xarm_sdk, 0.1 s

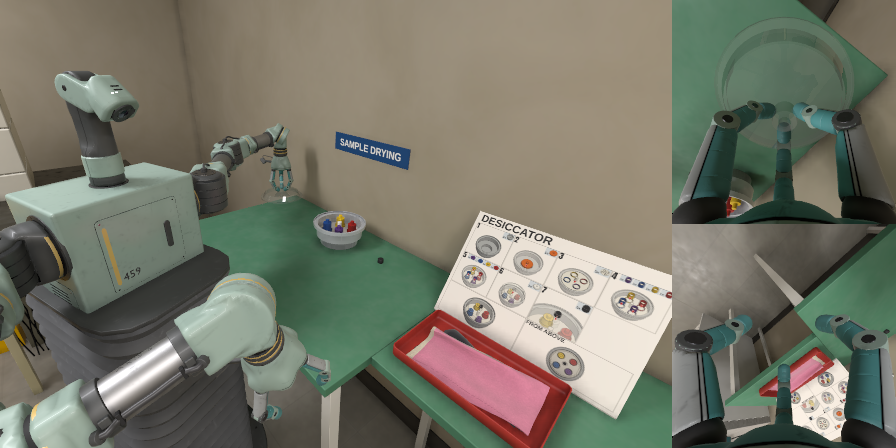R 489 -30 136, -1 39 -92, 0 92 39, 80, tips 0 -48 147, 41 24 147, -42 24 147. L -159 791 106, 0 0 -100, -64 77 0, 21, tips 0 21 146, 17 -10 146, -13 -8 145. Base. Camera 725 -332 616, -42 79 -44, 87 48 3
right.set_servo_cartesian([488.9, -29.7, 135.6, 156.9, -0.2, -179.6])
right.set_gripper_position(480)
right.move_thumb(0.0, -48.3, 146.8)
right.move_index(41.5, 23.9, 146.6)
right.move_middle(-41.6, 24.1, 146.8)
left.set_servo_cartesian([-159.5, 790.8, 106.5, 180.0, 0.0, -140.5])
left.set_gripper_position(126)
left.move_thumb(0.0, 20.7, 145.7)
left.move_index(16.8, -9.9, 146.0)
left.move_middle(-13.3, -7.7, 145.5)
base.move(0.0, 0.0, 0.0)

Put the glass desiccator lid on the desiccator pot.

right.set_servo_cartesian([488.8, -29.8, 135.8, 156.8, -0.3, -179.6])
right.set_gripper_position(481)
right.move_thumb(0.0, -48.5, 146.7)
right.move_index(41.9, 24.4, 146.5)
right.move_middle(-41.9, 24.4, 146.9)
left.set_servo_cartesian([-151.5, 786.9, 127.0, 180.1, 0.0, -140.5])
left.set_gripper_position(40)
left.move_thumb(0.0, 1.1, 135.8)
left.move_index(-9.1, 5.2, 129.0)
left.move_middle(10.4, 5.4, 129.6)
base.move(0.0, -0.1, 0.0)
